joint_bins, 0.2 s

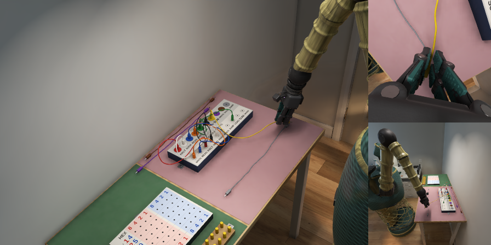R joints 163 6 -28 140 45 -20 79, 476 -391 92, 20 11 -97, 51 -86 1, 10. Torso joints 521. Base. Camera 189 974 1270, 37 -67 -65, -90 -42 -9

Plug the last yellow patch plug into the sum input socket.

144 157 124 124 148 126 80 0 128 128 128 128
